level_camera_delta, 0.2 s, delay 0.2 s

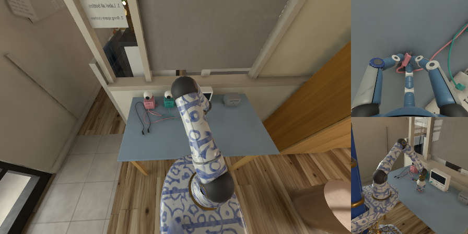R 126 768 503, -22 97 11, -6 -13 99, 10, tips 0 -22 147, 7 4 147, -8 4 147. Base. Camera 786, 0 80 60, 100 0 0

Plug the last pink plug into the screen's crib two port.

R502501500503503516499t500499498i499499500m502500499 B500500500
